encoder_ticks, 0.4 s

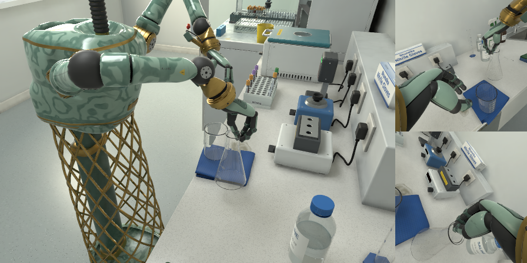R joints 121 36 59 85 -76 -46 19, 507 -131 187, 1 0 -100, 89 45 0, 0, tips 13 35 104, 18 43 105, 5 42 105. L joints 161 29 19 130 87 5 -85, 383 73 209, -5 -49 -87, -99 11 0, 22, tips 13 -22 104, 18 -56 105, 3 -57 105. Torso joints 767. Camera 612 -717 582, -29 79 -55, 94 34 0
3425,2461,2722,3017,1182,1527,2260,0,13,35,104,18,43,105,5,42,105,3885,2378,2268,3526,3035,2104,1079,22,13,-22,104,18,-56,105,3,-57,105,767

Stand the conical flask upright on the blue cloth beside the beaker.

3433,2325,2721,3050,1116,1549,2465,1,17,66,85,15,21,92,4,31,98,3886,2377,2267,3526,3038,2103,1076,22,13,-22,104,18,-56,105,3,-57,105,767
